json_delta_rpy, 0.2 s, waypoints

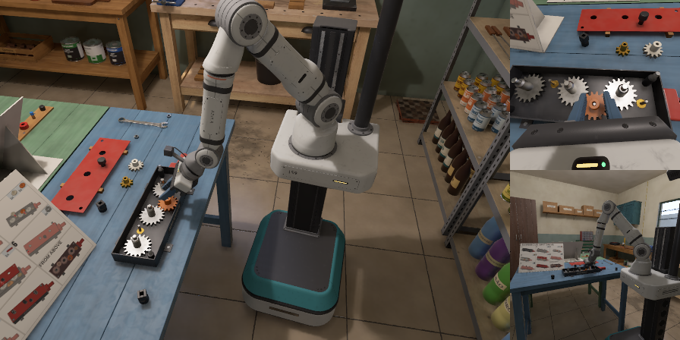R 359 -411 63, 18 -65 -74, -96 -27 1, 31. Base. Camera 1042 67 898, -70 -19 -68, -27 96 1

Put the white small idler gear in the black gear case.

{"arm": {"position": {"x": -23.0, "y": -30.4, "z": 26.2}, "rotation": {"roll": 0.8, "pitch": 0.1, "yaw": -4.7}, "grip": 0.39}, "base": {"forward": 0.2, "left": 0.0, "turn_left": 0.0}}
